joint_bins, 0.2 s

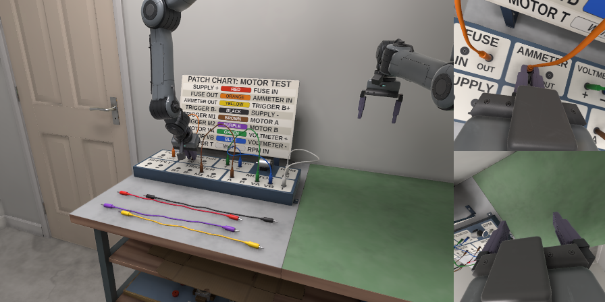R joints -2 4 -31 108 13 -103 18, 369 -78 1122, 1 2 -100, 1 -100 -2, 94. L joints -11 63 -86 75 46 -18 95, 137 538 928, 58 19 -79, 31 -95 0, 11. Torso joints 771. Base. Camera -732 -156 1353, 80 49 -34, 52 -85 1

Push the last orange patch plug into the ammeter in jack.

128 128 128 128 128 128 128 255 128 128 128 128 128 128 128 61 128 128 128 128
